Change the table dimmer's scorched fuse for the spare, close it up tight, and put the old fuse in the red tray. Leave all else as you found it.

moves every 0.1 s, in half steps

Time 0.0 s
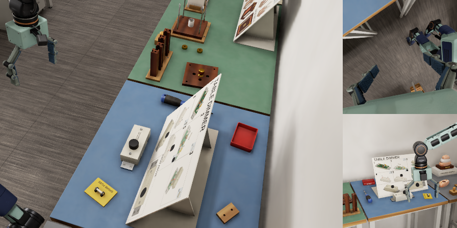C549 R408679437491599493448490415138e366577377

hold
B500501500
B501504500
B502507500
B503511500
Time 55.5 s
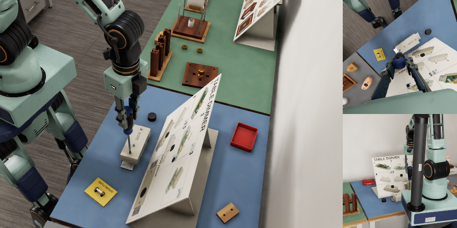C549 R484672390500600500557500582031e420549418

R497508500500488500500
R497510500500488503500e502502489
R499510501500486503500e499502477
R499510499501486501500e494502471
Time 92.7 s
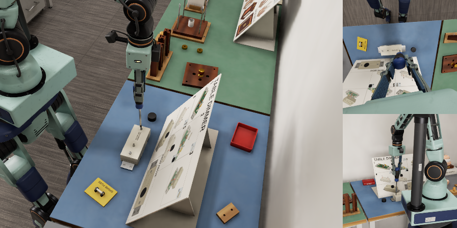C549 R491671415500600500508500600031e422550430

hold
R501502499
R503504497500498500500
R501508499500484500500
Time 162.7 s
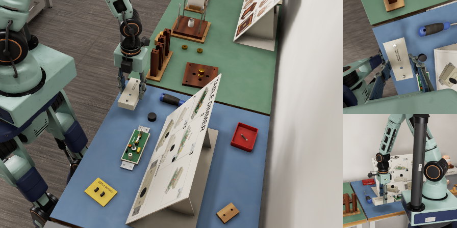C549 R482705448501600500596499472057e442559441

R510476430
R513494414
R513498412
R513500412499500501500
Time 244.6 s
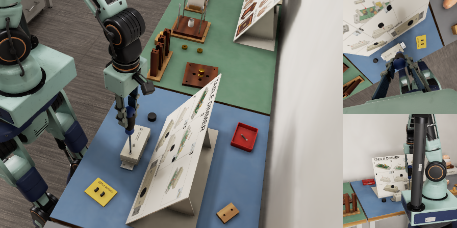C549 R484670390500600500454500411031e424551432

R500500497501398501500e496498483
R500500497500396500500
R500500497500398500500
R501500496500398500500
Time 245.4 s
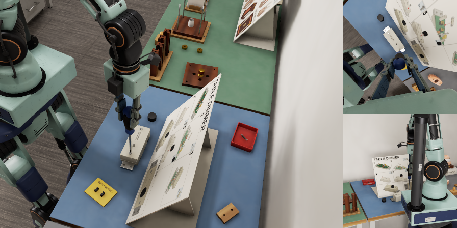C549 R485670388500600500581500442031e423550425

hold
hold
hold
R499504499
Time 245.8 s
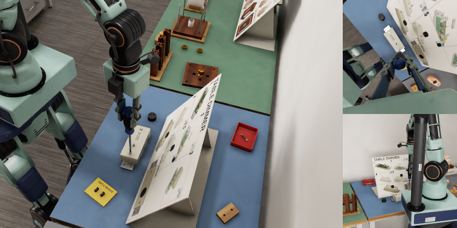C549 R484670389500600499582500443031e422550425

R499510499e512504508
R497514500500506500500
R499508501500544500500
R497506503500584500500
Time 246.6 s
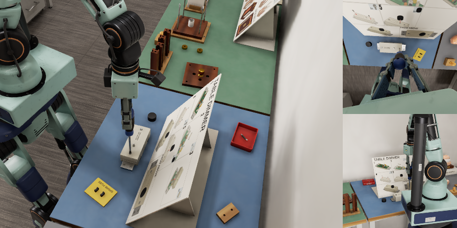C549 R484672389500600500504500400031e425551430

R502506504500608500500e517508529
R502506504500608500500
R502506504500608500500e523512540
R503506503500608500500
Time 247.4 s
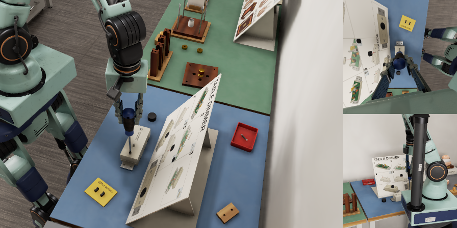C549 R485672391500600500401500512031e435557447

R504506498499608501500e545544560
R504506498499608501500
R503506500497608500500
R501506499497608500500
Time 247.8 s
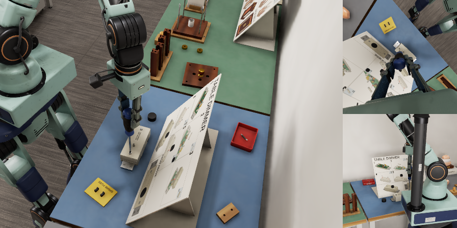C549 R486672390501600500440500580031e444566459

R500506497499608501500e547558549
R501506496499608501500
R500506497499608501500
R499506499499608501500
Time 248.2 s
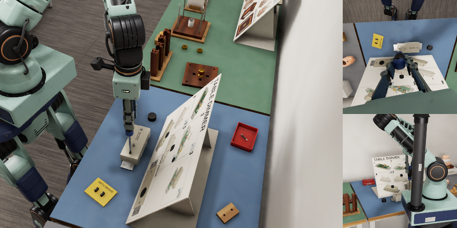C549 R486672389501600500516500599031e452578467

R497506497499610501500
R499506499500602503500
R499504499500564503500
hold
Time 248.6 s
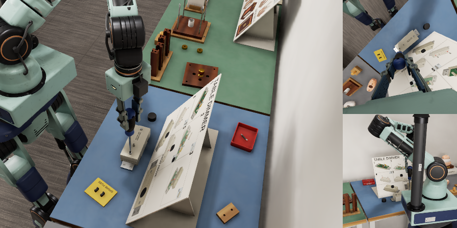C549 R486672389500600500568500573031e458587472

hold
hold
R499496501501486501500e499498501
R500490503501464501500
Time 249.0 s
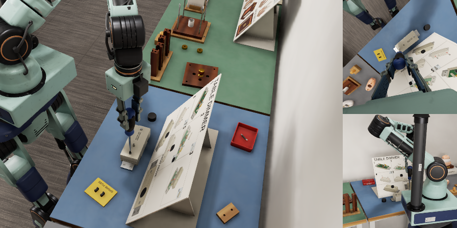C549 R486671389500600500562500578031e458587472

R500490503500434500500
R500494503500410500500
R500498503500400500500
R502500504500398500500
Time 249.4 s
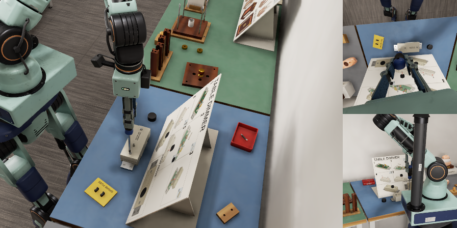C549 R486670390500600500499500600031e452578468

R500500506500396500500
R499498504500398500500
R499498501500398500500e464456462
R497500503501398501500
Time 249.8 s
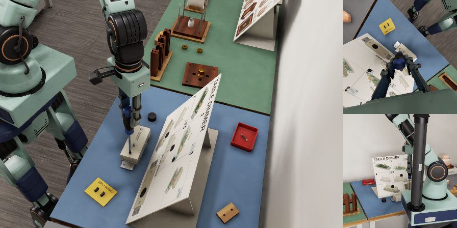C549 R486670390500600500436500577031e443567460

R497500503501398501500
R496498502500398500500
R494498500500398500500
R497500500500398500500
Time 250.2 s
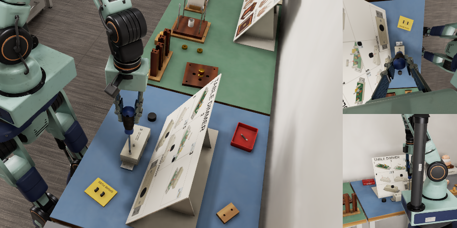C549 R485670391500600499400500499031e434558449

R499500499501398501500e468474446
R496498499501398501500
R496498499501396499500
R497500497501398499500e478486459
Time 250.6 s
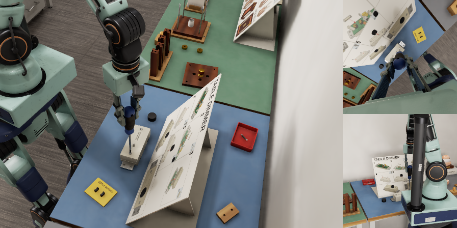C549 R484670390500600500430500429031e427552437

R498500496501398501500
R500500497499396501500
R498498496500396500500
R498500496500398500500
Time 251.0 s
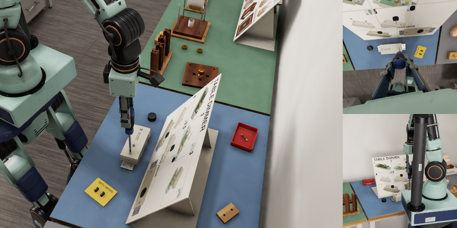C549 R484670389500600500500500400031e424550430

R501500496500396500500e498498487
R501500496501398501500
R501500496501396501500
R501500496500402500500
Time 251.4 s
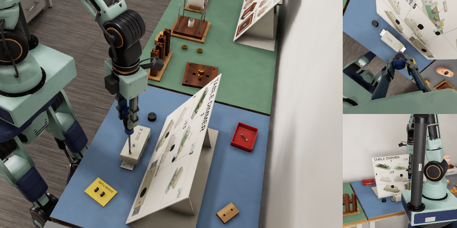C549 R484670388499600500570500429031e424550427

R501498499500440500500
hold
R500500500500498500500
hold
R499502501
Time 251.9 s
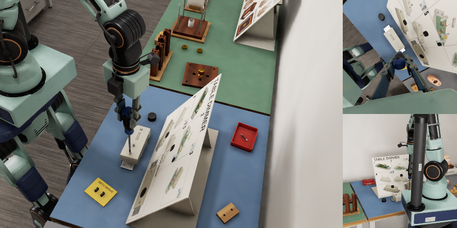C549 R484670388500600500582500442031e423550426

R500510500
R501516501500506500500
R501512501500544500500
R497508503500586500500e508504518
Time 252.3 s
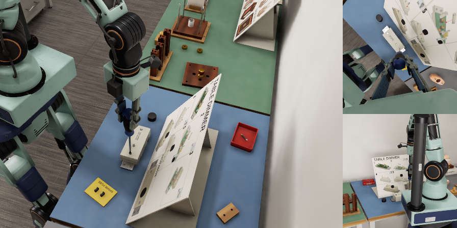C549 R484672388500600500573500432031e425550427

R497508506500604500500e508506524
R497508506500608500500e509504522
R500508506500608500500e511504524
R502508504500610500500e515508528
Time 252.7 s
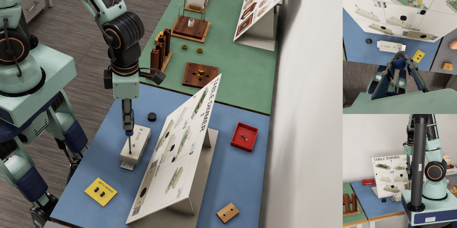C549 R484672389500600500502500400031e426551431

R502506504500610500500e518510533
R502506504499610499500
R503506506499608499500
R504506504500608500500e532520551
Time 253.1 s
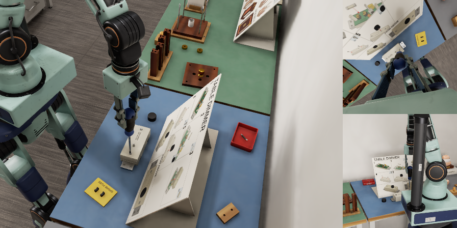C549 R484672390500600500429500430031e429553438

R506506503500608500500
R506506503499610501500
R504506501497608500500
R504506501497608500500e541542562
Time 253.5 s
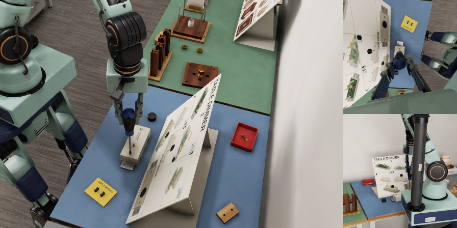C549 R485672390500600501400500504031e437559450

R504506498497608500500
R504506498499610501500
R504506498499608501500
R501506499499610501500e545560552
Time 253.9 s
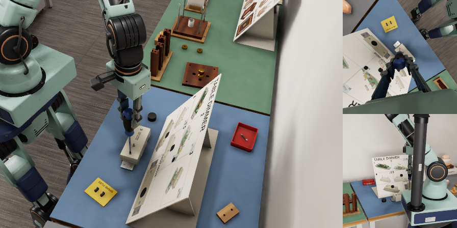C549 R486672390500600501434500575031e446568461

R501506499499610501500
R501506499499610501500
R500506497499608501500
R500506497499608501500
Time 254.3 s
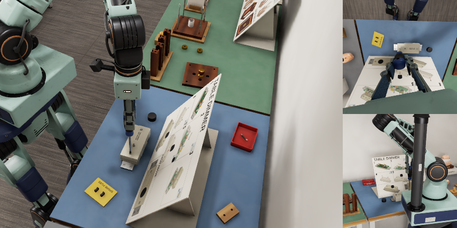C549 R486672389501600500510500600031e454580469

R499506499499608501500
R499506499499602501500e536562522
R499506499499564501500
R500506500501524501500
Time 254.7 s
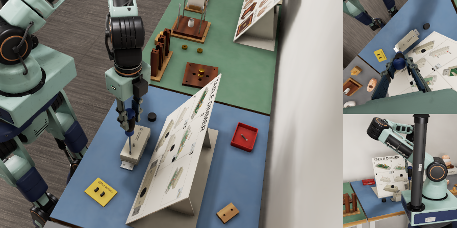C549 R486672389500600500569500572031e461591473

R499506501
hold
R500504503499496501500
R500498503501484501500
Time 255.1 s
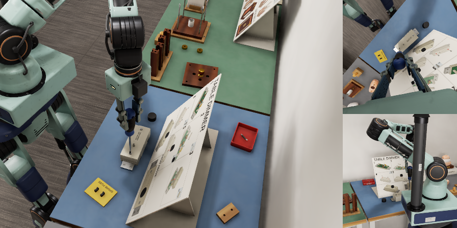C549 R486672389500600499570500571031e460591473

R499492501501464501500
R500490503501434501500
R502494504500410500500
R503498503500400500500
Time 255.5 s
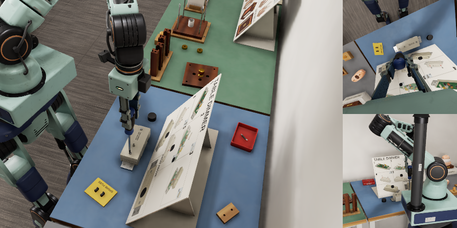C549 R486671389500600500530500595031e456583470

R500500503500398500500e466452477
R500498503500398500500
R499498504500398500500
R499500504501398501500
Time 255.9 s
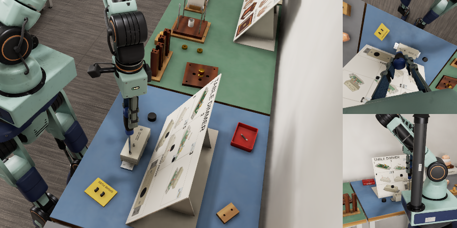C549 R486671390500600500455500589031e448572465

R497500503501398501500
R497498500501396499500e461454456
R496498502501398499500
R496500502500398500500
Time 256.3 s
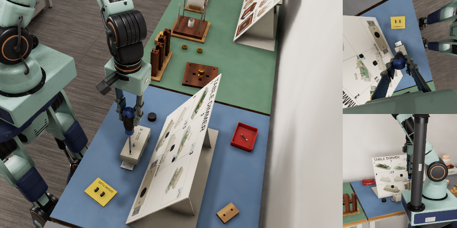C549 R485671390500600500408500540031e439562455

R497500500500398500500
R497498500501398501500
R496498499501396501500
R497500497500398500500e469478450
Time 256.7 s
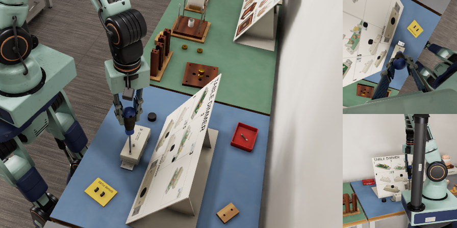C549 R485671390500600500411500454031e431554442

R496500499500398500500
R499500499500398500500
R498498496500396500500e483490465
R498498496501398501500
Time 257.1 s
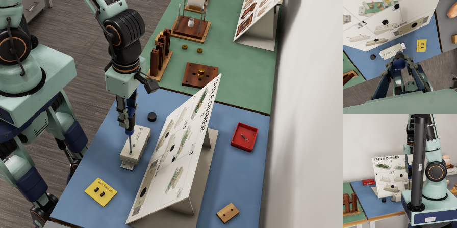C549 R484671390500600500469500405031e426551433

R500500497501398501500
R501500496500398500500
R501500496500396500500
R500500497500396500500
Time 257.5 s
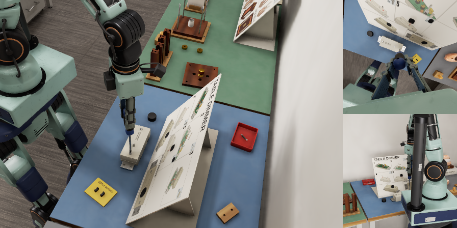C549 R484671389500600500545500411031e424550428

R503500497500404500500e500500492
R501500499500440500500
R500500500500480500500
hold
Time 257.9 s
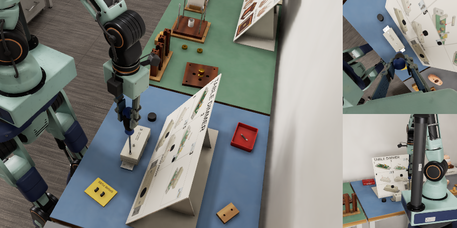C549 R484671388500600499580500440031e424550427

hold
R500506500
R500512500500506500500
R499510501500544500500
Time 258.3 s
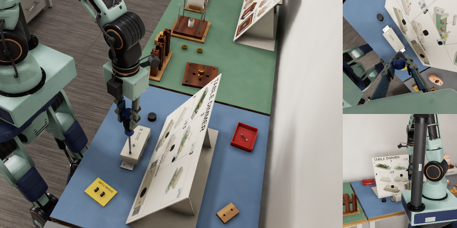C549 R484672388500600499579500439031e425550427

R497506503500586500500
R499506504500604500500e511506521
R499506504500606500500
R500506506500608500500
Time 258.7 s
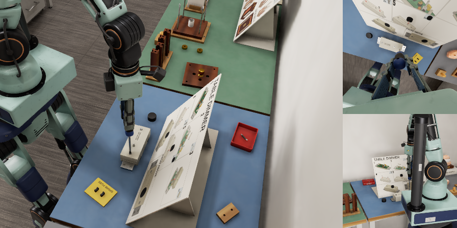C549 R484672389500600500521500402031e426551430

R502506504499610499500e516508530
R502504504499608499500
R502504504499608499500e523514543
R503504503499608499500
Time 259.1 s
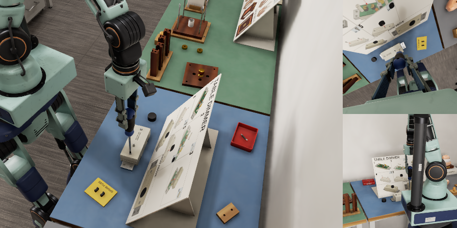C549 R484672390500600500442500418031e429553438

R503504503499608499500
R506504503499610501500e537530558
R504504501499610501500
R504504501497608500500e542540563
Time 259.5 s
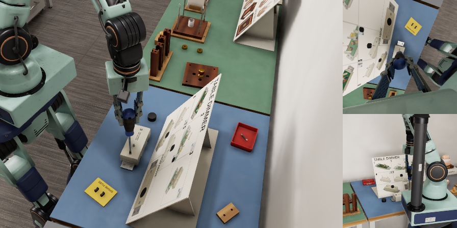C549 R485672390500600501401500485031e436558448

R503504500497608500500
R504504498497608500500
R504504498499608501500
R504504498499608501500e548558552
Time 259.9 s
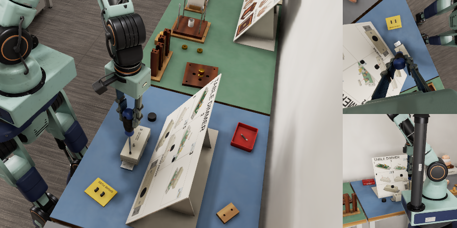C549 R486672390500600501421500562031e445567460

R503504497499608501500
R501504499497608503500
R500504497499608501500
R500504497499610501500
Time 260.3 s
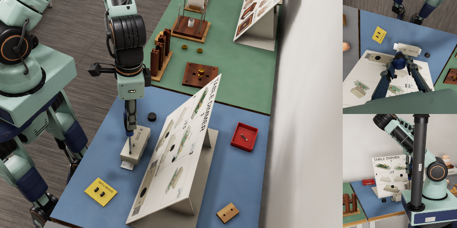C549 R486672389501600501490499599031e453579468

R500504497499610501500e538564529
R499504499499606501500
R496504499499600501500
R497504500499562501500
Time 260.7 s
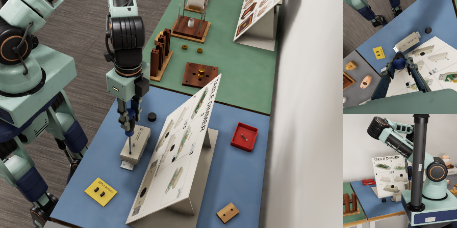C549 R486672389501600500564500577031e460591473

R500504500500522503500
hold
R497504500500502500500
hold
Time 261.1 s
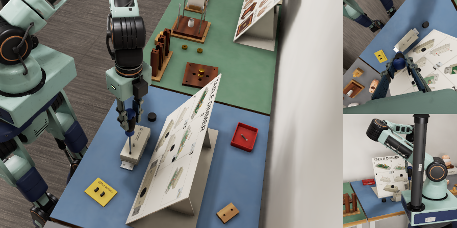C549 R486672389500600500571500570031e461592473

hold
R500496500501484501500
R501490501501462501500
R500490503501434501500e481468491
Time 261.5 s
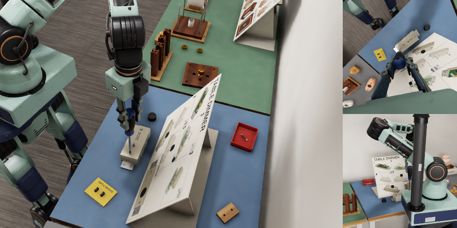C549 R486671389500600500561500579031e460590472

R502494504500410500500e474460490
R502498504500398500500
R500498503500396500500
R499498504500398500500
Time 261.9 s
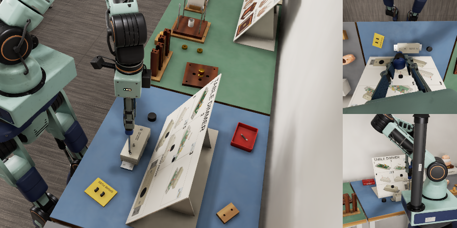C549 R486671389500600500493500600031e453579468

R499498504500398500500
R499500504500396500500
R497500503500398500500e463452463
R496500502500398500500
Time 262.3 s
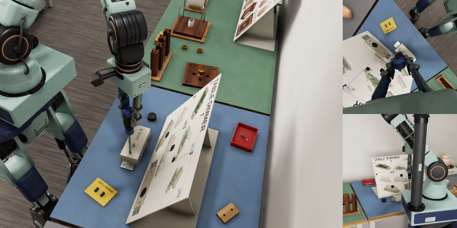C549 R486671390500600500424500566031e445568461

R496498502501398501500
R496498502501398501500
R497498500500398500500e461464448
R496500499500396500500
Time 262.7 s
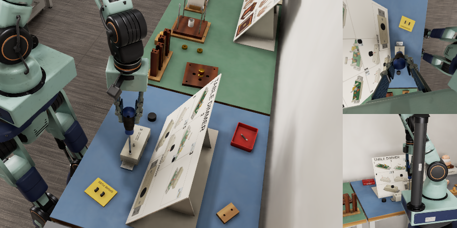C549 R485671391500600500400500503031e436558450

R496500499501398501500
R497500497501398501500e469476448
R497498497501396499500
R497498497501398499500
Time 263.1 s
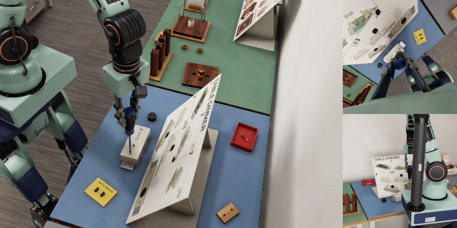C549 R484671390500600500435500424031e428553438

R498498496500398500500e483490465
R501500496500398500500
R501500499501398501500
R500500497500398500500
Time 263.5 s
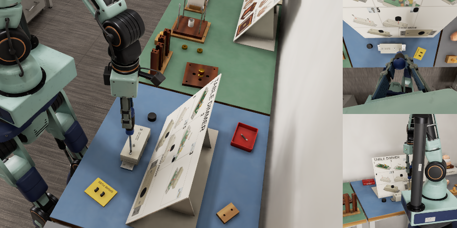C549 R484671389500600500507500400031e425551431

R501500496500398500500
R501500496500396500500e499498489
R503500497500404500500
R501500499500440500500
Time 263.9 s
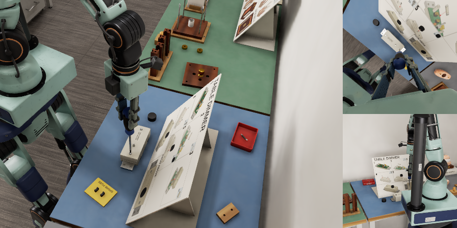C549 R484671389500600500574500433031e424550427

hold
R500498500500498500500
hold
R500502500
